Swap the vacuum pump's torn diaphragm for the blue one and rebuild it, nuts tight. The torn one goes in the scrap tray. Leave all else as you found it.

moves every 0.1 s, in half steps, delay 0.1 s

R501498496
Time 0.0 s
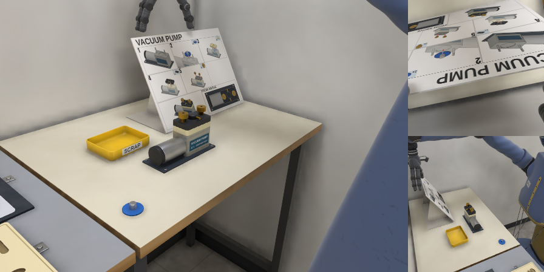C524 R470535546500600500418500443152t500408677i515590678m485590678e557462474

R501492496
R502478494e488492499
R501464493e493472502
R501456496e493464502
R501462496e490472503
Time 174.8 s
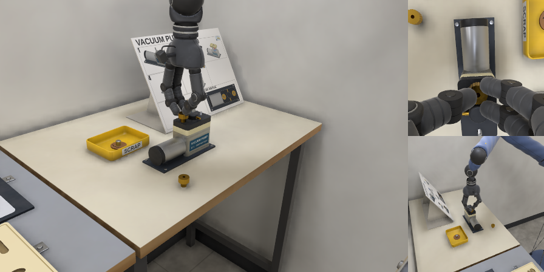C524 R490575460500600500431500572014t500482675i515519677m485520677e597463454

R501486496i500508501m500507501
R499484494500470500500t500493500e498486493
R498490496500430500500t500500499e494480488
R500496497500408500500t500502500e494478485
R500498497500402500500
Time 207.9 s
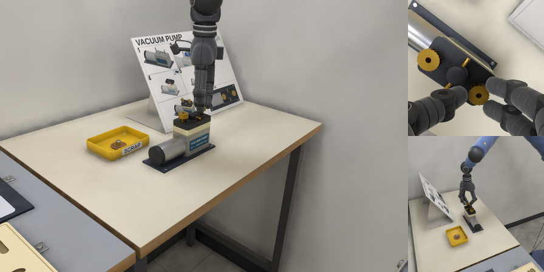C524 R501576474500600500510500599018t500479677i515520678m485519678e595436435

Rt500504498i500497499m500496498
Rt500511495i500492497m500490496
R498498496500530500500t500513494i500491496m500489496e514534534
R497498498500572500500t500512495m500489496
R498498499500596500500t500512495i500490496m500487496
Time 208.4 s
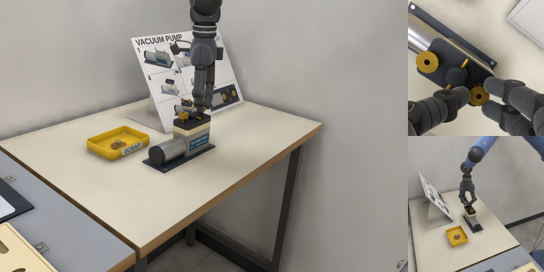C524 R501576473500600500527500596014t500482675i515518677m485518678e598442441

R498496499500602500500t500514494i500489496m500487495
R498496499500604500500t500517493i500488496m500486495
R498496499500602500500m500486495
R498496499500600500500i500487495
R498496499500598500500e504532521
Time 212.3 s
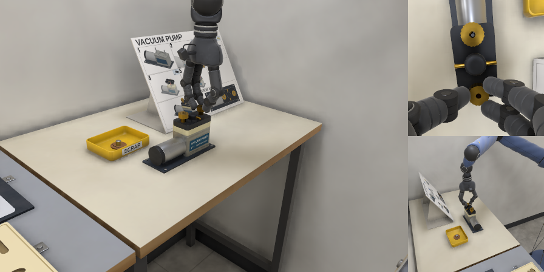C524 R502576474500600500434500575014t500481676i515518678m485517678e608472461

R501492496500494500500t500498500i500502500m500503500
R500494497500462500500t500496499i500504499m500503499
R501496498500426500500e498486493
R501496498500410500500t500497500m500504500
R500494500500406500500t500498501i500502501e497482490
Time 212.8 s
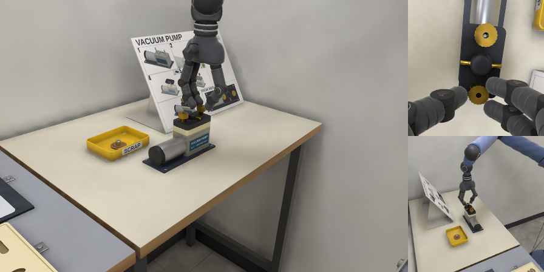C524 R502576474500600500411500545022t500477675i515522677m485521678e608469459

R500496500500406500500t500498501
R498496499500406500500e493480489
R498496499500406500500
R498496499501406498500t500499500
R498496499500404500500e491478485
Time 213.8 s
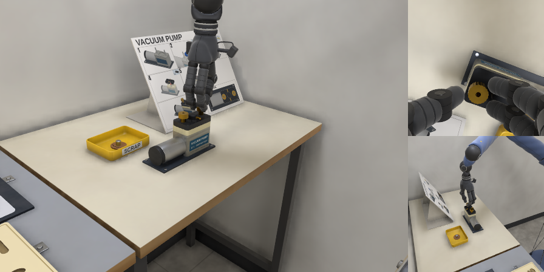C524 R501575475500600500480500402027t500475676i515524678m485524678e604455451

R495498496500402500500e486478482
R498498496500402500500
R498496496500404500500
R498496496500404500500e485474480
R498496496500402500500
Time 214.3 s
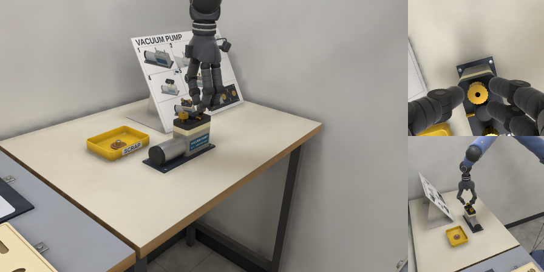C524 R501575474500600500567500426027t500475676i515524678m485524678e601447445

R499496494500400500500
R498498493500400500500e481474475
R499496494500398500500
R499498494500398500500
R501498496500400500500e483476474
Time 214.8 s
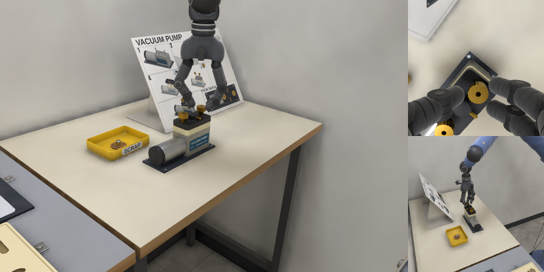C524 R500575474501600500599499514027t500475676i515524678m485524678e596439437

R501500496500406500500
R501498496500408500500e491490488
R501498496499408502500e500502503
R502498497500406500500t500501500i500498500m500499500e502506507
R502500497500406500500t500507498i500494498m500494498e499506507
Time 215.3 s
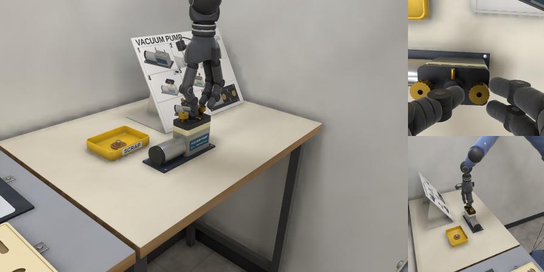C524 R501576474500600500550500587027t500475676i515524678m485524678e594435434

R501500496500418500500t500506500i500495500m500495500e501508508
R501500496500456500500t500503500i500495500e504514514
R501500496500488500500t500502501i500497501m500497501e505518517
R500500497t500503501i500501500m500502500
Ri500501500
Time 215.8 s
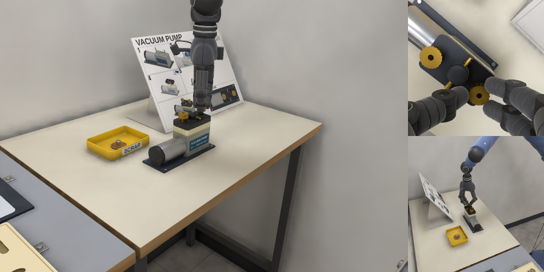C524 R501576473500600500505500600017t500480676i515519678m485519678e596437436

Rt500505498i500494498m500495498
R500498497500512500500t500511494i500488496m500488496e505520519
R498498499500550500500t500517492i500483494m500483495e519544543
R497498500500584500500m500485495
R498498499500598500500t500516493
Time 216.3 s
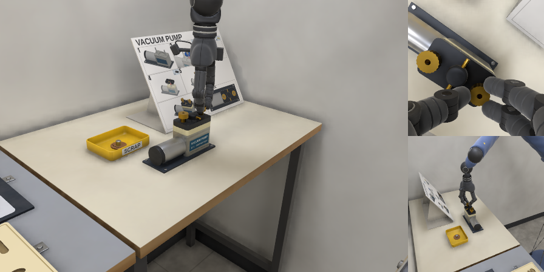C524 R501577473500600500530500595013t500482676i515517678m485517677e599443442

R497496498501600498500
R498496499501598498500
R498496499500598500500
R498496499500600500500e509534525
R500498500500598500500
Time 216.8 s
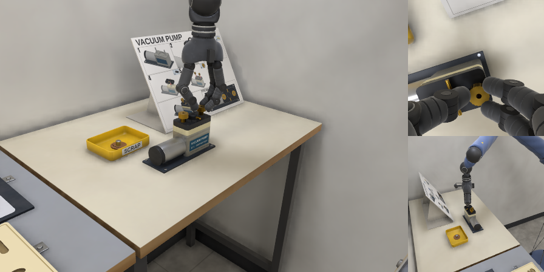C524 R500577474500600500595500531012t500482676i515517678m485517677e603452449

R500496500501598498500
R501496498501598498500e505530519
R501498498500598500500
R501496498500600500500
R501496498500600500500e502528517
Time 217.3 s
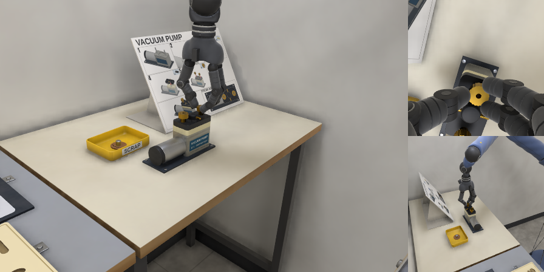C524 R501577475500600500581500441012t500482676i515516677m485517677e606460455

R501496498501598498500
R502496497501596498500
R502496497500596500500
R502496497500594500500e504526514
R502496497500594500500
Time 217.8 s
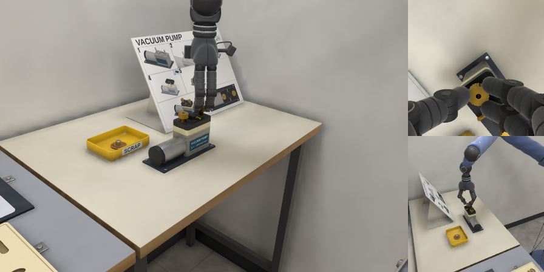C524 R501577475500600500500500400012t500482676i515517677m485517677e607467458

R501496496500594500500e501524511
R501496496500594500500
R502496494500594500500
R501496496500594500500e503524512
R501496496500594500500
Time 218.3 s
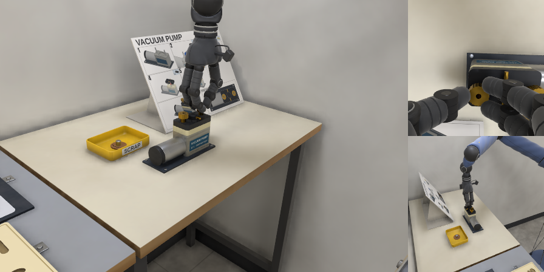C524 R502577475500600500422500438012t500482676i515516677m485517677e609473461

R499496494500592500500e502516507
R499496494499588502500e501492496
R499496494500588500500e498492496
R499496494500590500500
R498498496500592500500t500516493i500490496m500486494e503520510
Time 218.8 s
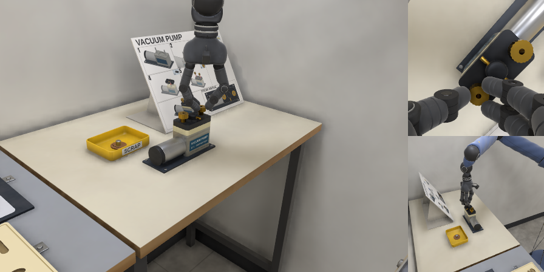C524 R502576474501600500402501520010t500483675i515514677m485518678e609473462

R500502497500592500500t500512495i500495498m500486495e500506503
R500506497500588500500t500506498i500493497m500488496
R501506498502560501500
R502506497502526501500t500507497i500492497m500487495
R504506498500506500500e502504501
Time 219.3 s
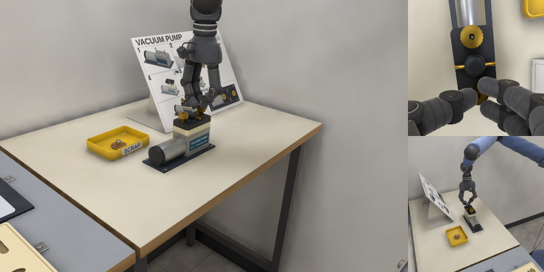C524 R501576473500600500438500578001t500490672i515511676m485516677e609475462

Rt500508497i500491496
hold
Rm500487495
Rt500505498i500494497m500490496
R504504498t500495502i500503500m500498499e498492496
R504502498t500486504i500511502m500506501e496484492
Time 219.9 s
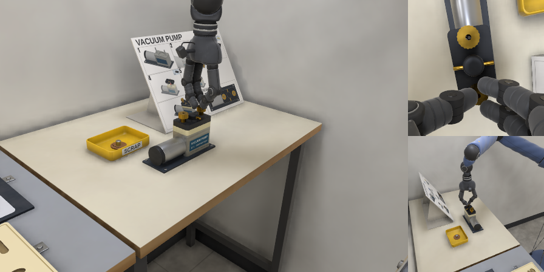C524 R501576473500600500439500579001t500490672i515511676m485516677e609473461

Rt500489504i500508502m500503501e498484493
R504502498500472500500t500484505i500512502m500506501
R501500498500434500500t500489503i500505501e496484492
R500498497501440498500t500495501i500504500m500503500
R499500494503472500500t500501500i500501500e493486492
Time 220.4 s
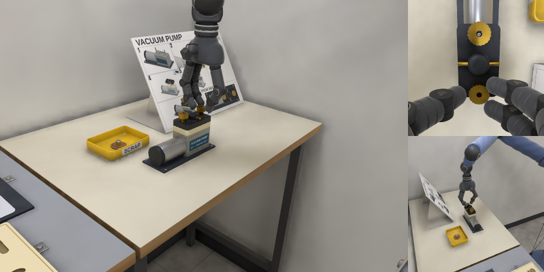C524 R502576474500600500418500558026t500474677i515523678m485522678e608468459

R500502497i500499500
Ri500499500
R500498497
Rt500506500i500495500m500495500e496498499
Re495492496
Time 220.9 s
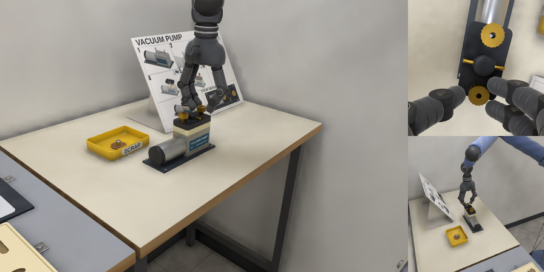C524 R502577474500600500415500552024t500476677i515522678m485523678e608466458

R500498497t500506500i500495500m500495500e497490495
Rt500501500i500495500m500499500
Rt500506497i500496498m500496498
Rt500513494i500491496m500490496
R500498497t500517492i500489495m500487495
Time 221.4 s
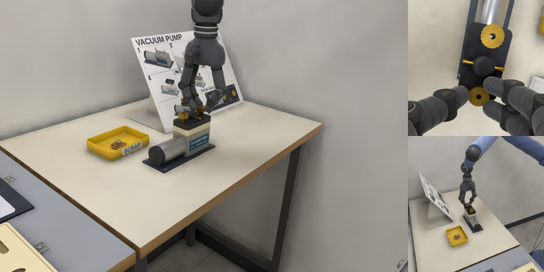C524 R502577474500600501415500552015t500481677i515518678m485519678e607464457

Rt500514495i500491497m500490497
Rt500513495i500492497
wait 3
R500496497500508500500e496498499
R500496497500534500500e496498499
R498496496500556500500
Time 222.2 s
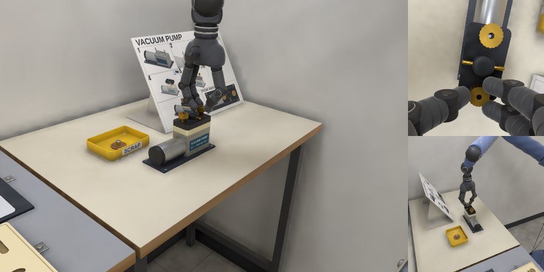C524 R502577473500600500421500562013t500482676i515517677m485519678e607463456

R498496496500566500500m500489496e501518508
R500498497500560500500t500515494i500491497m500486495
R500498497500534500500t500517493i500490496m500485494
R501498498t500518492i500489495m500484493
Ri500490496
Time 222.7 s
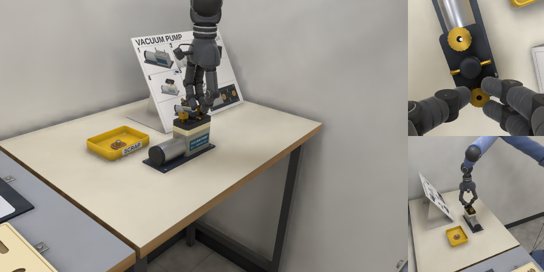C524 R501577473500600500451500587012t500483676i515515677m485519678e607466458

hold
Rt500511495i500494498m500489496
R501496498t500503499i500498499m500497499
R501494498t500499500i500501500m500501500
R501492498t500498500i500503500m500502500
R502486497502498501500t500500499i500501500m500501500
R503470492505496504500t500499500i500501500m500502500
R503460487511492509500t500494500i500505500m500506500e529480492
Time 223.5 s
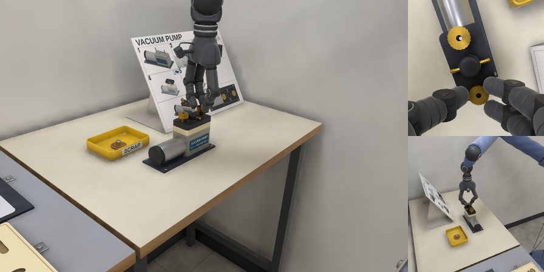C524 R502575473499600501451499587016t500481676i515518677m485521678e610465457

R505462481517486514500t500486501i500513501m500512500e549480493
R506470477522482517500t500494501i500507501m500503500e561488497
R507476475524480519500t500490500i500512500m500508500e562494498
R506480477524480519500t500495500i500506500m500503500e561498497
R506480477525482517500t500489500i500512500m500511500
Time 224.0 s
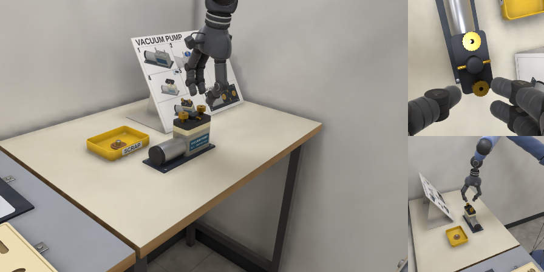C524 R503567469484597518440476576039t500469677i515530678m485530678e624460455

R507480475528482517500t500496500i500504500m500504500
R505480474528482517500t500490500i500510500m500510500
R505480474526482515500t500496500i500504500m500504500
R506480477527484514500t500491500i500509500m500509500e538500497
R506482477530484514500t500496500i500504500m500504500e531498496
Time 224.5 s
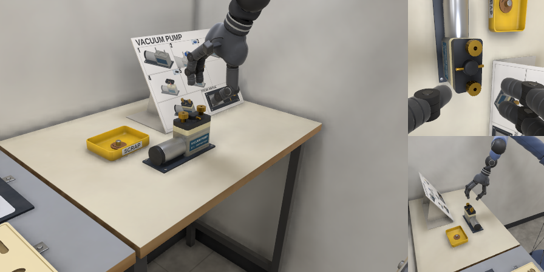C524 R504562463465586537435449556060t500458677i515540678m485540678e636459453

R507482475530484514500t500493500i500507500m500507500e527502495
R507482475530486511500
R506482477530486511500
R503484477530486511500
R505484478530490511500
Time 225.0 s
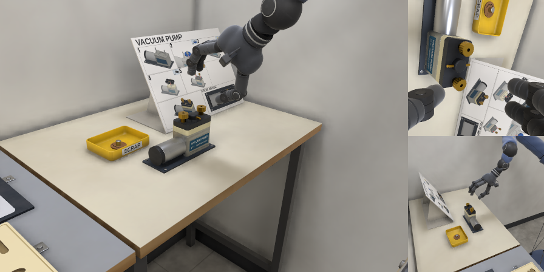C524 R506556458450568554435429529074t500451677i515548678m485548678e640458452

R505486481524492509500
hold
R499496494504498501500
hold
R500498497
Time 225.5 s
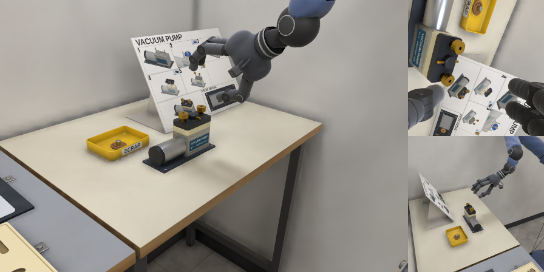C524 R506554456444557560438423515075t500451677i515548678m485548678e640458453

hold
hold
hold
hold
hold
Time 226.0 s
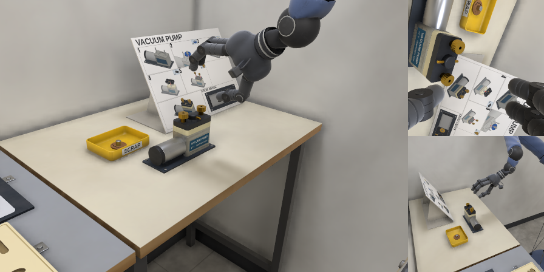C524 R506554456444557560438423515075t500451677i515548678m485548678e640458453

hold
hold
hold
hold
hold
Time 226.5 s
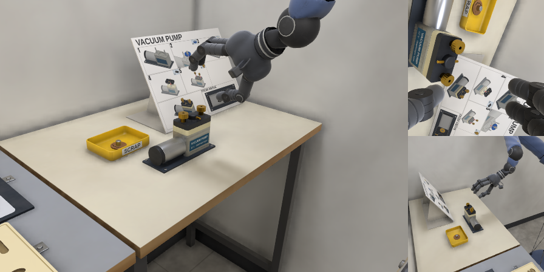C524 R506554456444557560438423515075t500451677i515548678m485548678e640458453

done
